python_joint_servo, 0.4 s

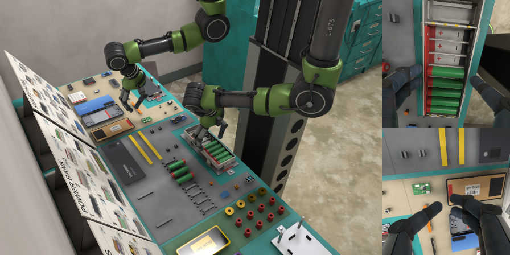R joints 18 -12 96 -11 -113 -20, 322 -314 892, 14 -1 -99, 99 1 14, 11, tips 0 -15 145, 12 14 146, -12 14 147. L joints -59 -11 87 34 -97 57, 159 -27 855, 0 0 -100, -100 -1 0, 75, tips 0 47 145, 12 -46 147, -12 -46 147. Torso joints 833. Base. Camera 695 623 1670, -42 -61 -67, -83 56 2
right.servo_j([0.312, -0.214, 1.668, -0.191, -1.975, -0.349])
right.gripper.move(0.011)
right.move_thumb(0.000, -0.015, 0.145)
right.move_index(0.012, 0.014, 0.146)
right.move_middle(-0.012, 0.014, 0.147)
left.servo_j([-1.027, -0.191, 1.513, 0.590, -1.700, 0.996])
left.gripper.move(0.075)
left.move_thumb(0.000, 0.047, 0.145)
left.move_index(0.012, -0.046, 0.147)
left.move_middle(-0.012, -0.046, 0.147)
torso.move(0.833)
base.move(0.000, 0.000, 0.000)

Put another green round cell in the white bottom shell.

right.servo_j([0.312, -0.213, 1.668, -0.191, -1.975, -0.349])
right.move_middle(-0.012, 0.013, 0.146)
left.servo_j([-0.827, -0.169, 1.533, 0.515, -1.839, 0.849])
left.gripper.move(0.076)
left.move_middle(-0.012, -0.046, 0.146)
